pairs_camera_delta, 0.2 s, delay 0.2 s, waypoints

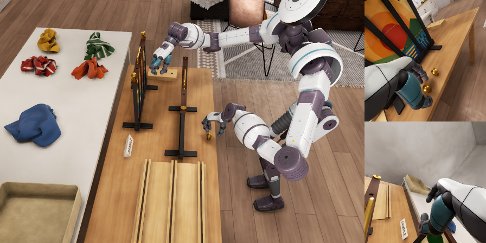R -126 -240 1809, -28 89 35, -51 17 -84, 22, tips 24 29 134, 25 88 135, 9 54 93. L 180 53 2001, -4 74 67, 80 43 -42, 50, tips 21 -23 153, 34 -94 155, 9 -93 154. Base. Camera 1453, 4 -74 -67

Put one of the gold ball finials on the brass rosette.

R: position x=+0 y=-1 z=+0 thumb thumb_x=+0 thumb_y=+0 thumb_z=+0 index index_x=+0 index_y=+0 index_z=+0 middle middle_x=+0 middle_y=+0 middle_z=+0 | L: position x=-25 y=+21 z=+21 rotation rx=+0.1 ry=+0.2 rz=+0.7 grip=-11 thumb thumb_x=+0 thumb_y=-5 thumb_z=+0 index index_x=+0 index_y=+7 index_z=+0 middle middle_x=+0 middle_y=+6 middle_z=+0 | base forward=+0 left=+0 turn_left=+0.0
